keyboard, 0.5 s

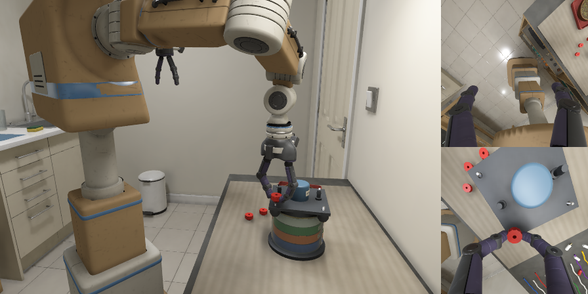R 134 292 630, 0 100 0, 70 0 -72, 18, tips 0 -18 145, 0 17 146. L -215 23 1125, 0 100 0, 65 0 -76, 126, tips 0 75 146, 0 -74 147. Base. Camera 467, 0 25 97, 100 2 0

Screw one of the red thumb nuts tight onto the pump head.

R> a1 f4 x15 thumb 0 1 0 index 0 -1 -1
